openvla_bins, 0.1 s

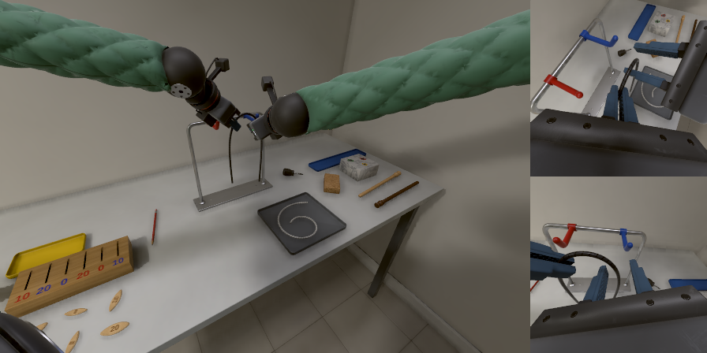R -18 -151 645, -35 -13 93, 80 -55 23, 38. L -83 -140 605, 36 26 90, 72 54 -44, 5. Camera 549, 0 -84 -54

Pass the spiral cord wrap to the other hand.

128 128 128 128 128 128 88 128 128 128 128 128 128 0
